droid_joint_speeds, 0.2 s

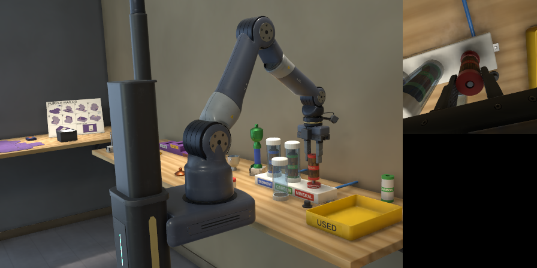R joints -3 39 86 0 55 2, 523 29 144, 0 0 -100, 2 -100 0, 40. Torso joints 526. Base. Camera -588 -1045 503, 51 84 -16, 85 -52 -5

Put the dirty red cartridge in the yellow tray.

[0.01, -0.37, -0.20, 0.00, 0.57, 0.00, 0.68, 0.000, 0.000, 0.000, 0.00]
